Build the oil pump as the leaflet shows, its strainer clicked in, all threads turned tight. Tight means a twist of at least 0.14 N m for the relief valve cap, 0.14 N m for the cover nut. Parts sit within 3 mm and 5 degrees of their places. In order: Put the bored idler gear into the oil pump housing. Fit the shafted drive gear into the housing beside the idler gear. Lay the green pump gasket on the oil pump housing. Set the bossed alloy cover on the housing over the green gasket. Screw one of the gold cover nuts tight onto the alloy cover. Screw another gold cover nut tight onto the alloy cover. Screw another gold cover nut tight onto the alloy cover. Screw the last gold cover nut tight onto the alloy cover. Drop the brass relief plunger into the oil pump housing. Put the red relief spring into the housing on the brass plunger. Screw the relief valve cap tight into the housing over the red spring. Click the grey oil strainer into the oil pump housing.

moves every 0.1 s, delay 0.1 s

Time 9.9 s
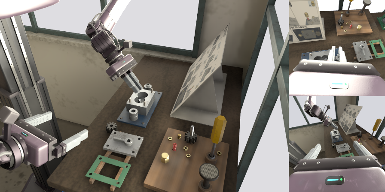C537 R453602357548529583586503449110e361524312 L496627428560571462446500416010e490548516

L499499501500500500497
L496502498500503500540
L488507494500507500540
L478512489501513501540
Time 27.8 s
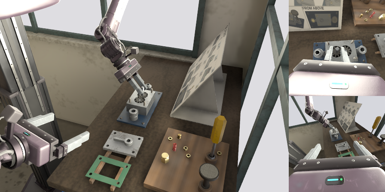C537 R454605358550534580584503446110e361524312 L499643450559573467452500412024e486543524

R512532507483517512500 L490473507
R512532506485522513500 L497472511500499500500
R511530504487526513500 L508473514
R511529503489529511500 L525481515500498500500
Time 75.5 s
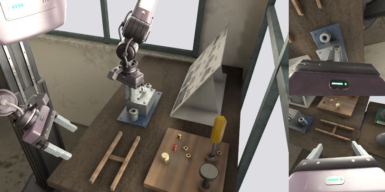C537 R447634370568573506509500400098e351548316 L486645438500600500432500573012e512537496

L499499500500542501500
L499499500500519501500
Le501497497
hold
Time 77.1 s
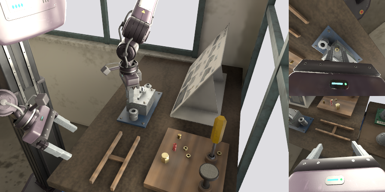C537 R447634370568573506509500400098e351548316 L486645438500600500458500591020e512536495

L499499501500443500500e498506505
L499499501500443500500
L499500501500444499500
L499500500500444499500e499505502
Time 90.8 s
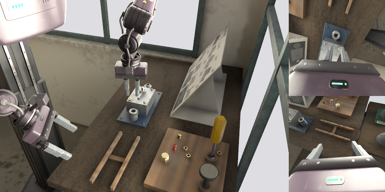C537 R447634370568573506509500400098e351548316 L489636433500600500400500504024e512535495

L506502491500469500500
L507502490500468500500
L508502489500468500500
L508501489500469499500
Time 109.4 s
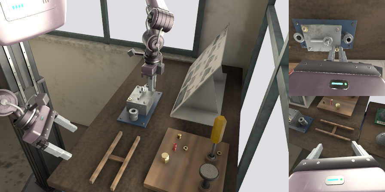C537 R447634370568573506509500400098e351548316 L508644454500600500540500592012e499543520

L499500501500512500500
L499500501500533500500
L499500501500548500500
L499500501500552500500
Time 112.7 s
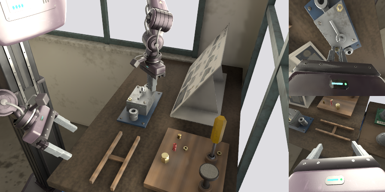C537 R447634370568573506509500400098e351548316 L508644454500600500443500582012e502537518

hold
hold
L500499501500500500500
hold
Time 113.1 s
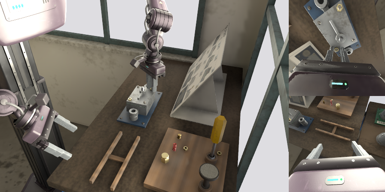C537 R447634370568573506509500400098e351548316 L508645454500600500442500582022e502537518

L499499500500487500500
L499499499500464500500
L499500500500449500500
L499500500500444500500
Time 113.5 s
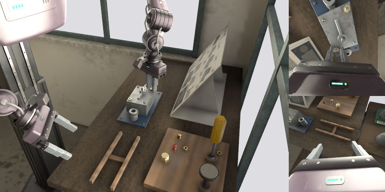C537 R447634370568573506509500400098e351548316 L508644454500600500423500564021e501537518

L499499500500443500500
L499499500500443500500
L499499501500444500500
L499499501500444499500e501499498
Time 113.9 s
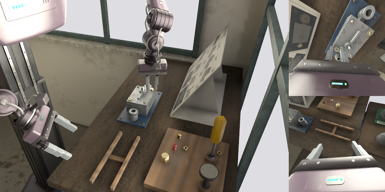C537 R447634370568573506509500400098e351548316 L508645454500600500402499483021e501539519

L499499500500443499500
L500499499500443500500
L499500500500444500500
L499500500500444500500
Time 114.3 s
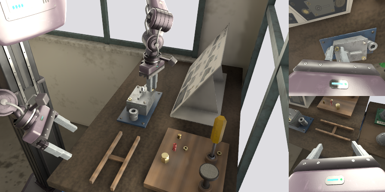C537 R447634370568573506509500400098e351548316 L508644454500600500450500414021e501539519

L499500501500443500500
L499499501500443500500
L499499500500444500500
L499499500500444500500
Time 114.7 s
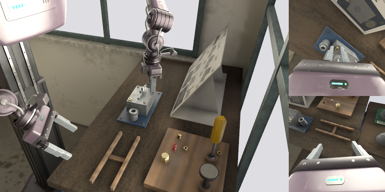C537 R447634370568573506509500400098e351548316 L508644454500600500544500410021e500541520

L499500500500443500500e501501498
L499500501500443500500
L499499500500443500500
L499499501501443500500
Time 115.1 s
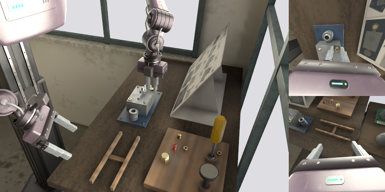C537 R447634370568573506509500400098e351548316 L508645454500600500594500465021e500541520

L499499500500444500500
L499500500500444500500
L499499500500443500500
L499499500500443500500e501500499
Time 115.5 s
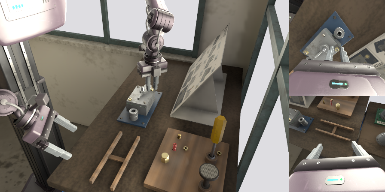C537 R447634370568573506509500400098e351548316 L508645454500600500587500549021e499542520

L499500501500457500479
L499500500500480500500
L499499500500495500500
L499499500
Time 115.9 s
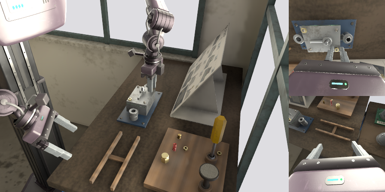C537 R447634370568573506509500400098e351548316 L508645454500600500542500591021e499543520

hold
hold
L499499501500512500500
L499499501500533500500
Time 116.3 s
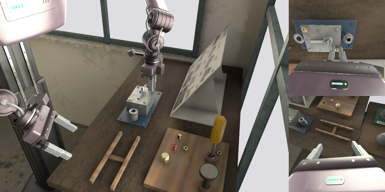C537 R447634370568573506509500400098e351548316 L508645454500600500542500591012e499543520

L499500501500548500500
L499500501500552500500
L499500501500552500500
L499500500500552500500
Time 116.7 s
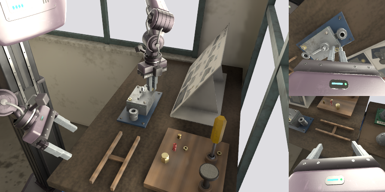C537 R447634370568573506509500400098e351548316 L508645454500600500588500548012e499542520

L499500500500552500500e503497497
L499500500500553500500
L498500500500552500500
L498500500500552500500
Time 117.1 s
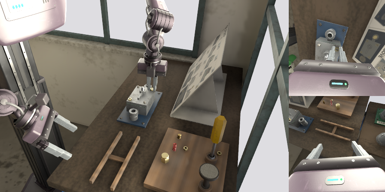C537 R447634370568573506509500400098e351548316 L508645454500600501595500469012e500541519

L498500501500553500500
L498500501500553500500
L498500501500552501500
L498500501500552501500e503496498
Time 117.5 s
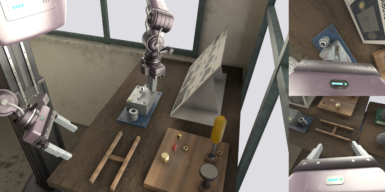C537 R447634370568573506509500400098e351548316 L508645454501600500543500410012e500541520

L498500501500552500500
L498500501500552500500
L498500501500553500500
L498500501500553500500
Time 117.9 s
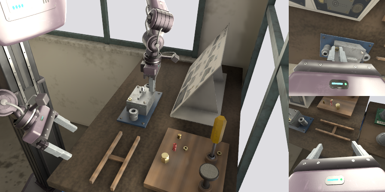C537 R447634370568573506509500400098e351548316 L508645454500600500466500406012e500540519

L498500501500552500500
L498500501500552500500
L498500501500552500500e503496496
L498500502500552500500
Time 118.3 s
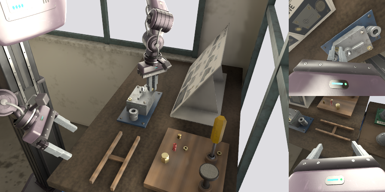C537 R447634370568573506509500400098e351548316 L508645454500600500408500460012e501539519

L498500502501552500500
L498500502501552500500
L499500502500553500500
L499500502500553501500
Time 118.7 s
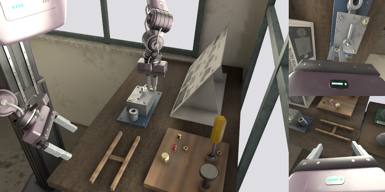C537 R447634370568573506509500400098e351548316 L508645454500600500408500538012e501538518

L499500501501540500500
L499500501501519500500
hold
hold
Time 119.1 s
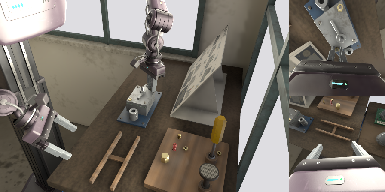C537 R447634370568573506509500400098e351548316 L508645454500600500443500582012e502538518

L499500501500499500510
L499500501500500500508
L499500501500500500500
hold
L499499501500496500500
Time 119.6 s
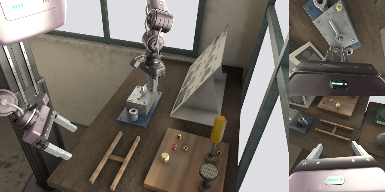C537 R447634370568573506509500400098e351548316 L508645454500600500443500582022e501538518

L499499500500476500500
L499499500500454500500
L500499500500445500500e501500499
L500499500500444500500
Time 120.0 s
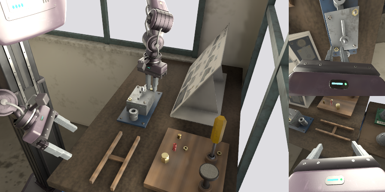C537 R447634370568573506509500400098e352548316 L508645455499600500412499547020e501538518

L499499500500444499500
L499500501500443499500
L499500500500443500500
L499499500500443500500
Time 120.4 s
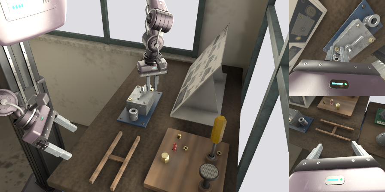C537 R447634370568573506509500400098e351548316 L508645454500600500407500463020e501539519

L499499500500444500500
L499500500500444500500e501501498
L499499500500443500500
L499499500500443500500
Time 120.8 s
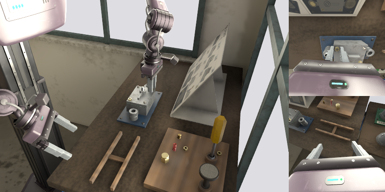C537 R447634370568573506509500400098e351548316 L508645454500600500479500402020e500540519

L499499501500444500500
L499500501500444500500
L499500500501443500500
L499499500501443500500e502501497
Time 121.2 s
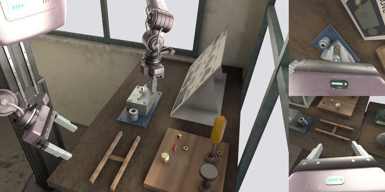C537 R447634370568573506509500400098e351548316 L508645455500600500553500415020e500541520

L499499500500443499500
L499499500500443499500
L499500501500444500500
L499500501500444500500
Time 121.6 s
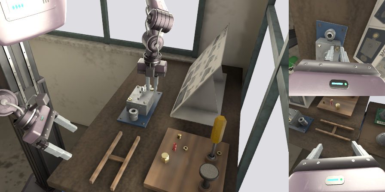C537 R447634370568573506509500400098e351548316 L508645454500600500599500486020e499541520

L499499500500444500500
L499499500500443500500
L499500501500443500500e501500499
L499500500500448500480
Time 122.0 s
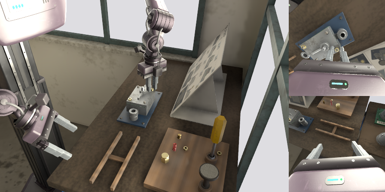C537 R447634370568573506509500400098e351548316 L508645454500600500574500567020e499543520

L499499500500468500500
L498499501500489500500
hold
hold
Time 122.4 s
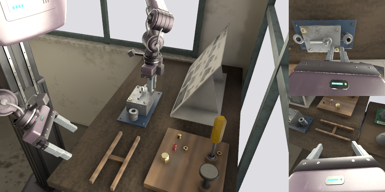C537 R447634370568573506509500400098e351548316 L508645455500600500543500590019e499543520

hold
L500500500500504500500
L500500500500524500500
L500500500500545500500
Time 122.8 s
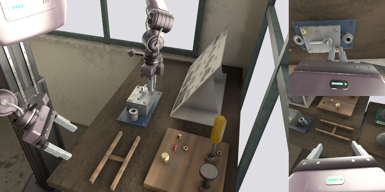C537 R447634370568573506509500400098e351548316 L508645454500600500550500587012e499543520

L500500500500555500500
L499500500500557500500
L499500500500556500500
L499500500500556500500e503496497
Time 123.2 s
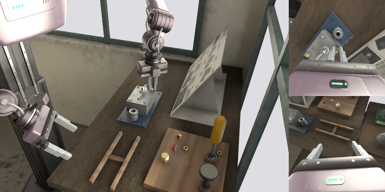C537 R447634370568573506509500400098e351548316 L508645455500600501598500522012e499542520

L499500500500557500500
L498500500500557500500
L498500500500557500500
L498500500500557500500
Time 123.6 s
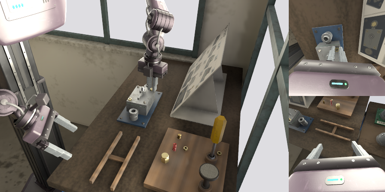C537 R447634370568573506509500400098e352548316 L508645455500600501580500439012e500541519

L497500500500556500500
L497500500500556501500
L497500500500557501500e503497497
L497500501500557501500
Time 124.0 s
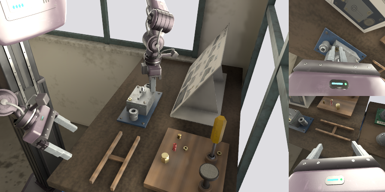C537 R447634370568573506509500400098e351548316 L508645454500600500505500400012e500541519

L497500501500557500500
L497500501500557500500
L497500502500556501500
L497500502500556501500
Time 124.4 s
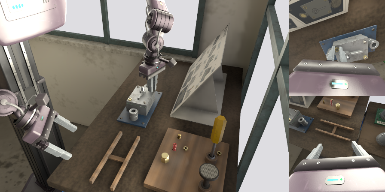C537 R447634370568573506509500400098e351548316 L508645454501600500427500432012e501540519

L498500502500557500500e503495497
L498500502501557500500
L498500502501556500500
L498500502501556500500
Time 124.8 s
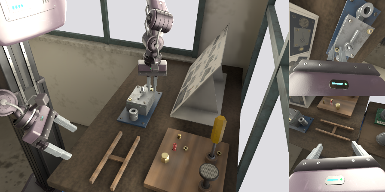C537 R447634370568573506509500400098e351548316 L508645454500600500401500513012e501538518

L499500502500557500500
L499500502500553501500
L499500502501532500500
L500500502501511500500
